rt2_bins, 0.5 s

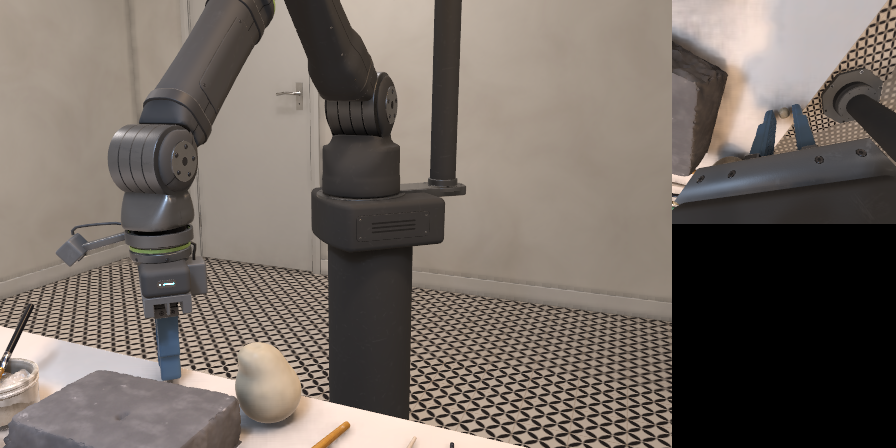R 430 452 758, -1 0 -100, 0 -100 0, 25. Camera 468 1116 1053, -33 -92 -22, -94 34 -1

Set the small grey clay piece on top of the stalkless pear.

0 128 128 128 128 128 128 225
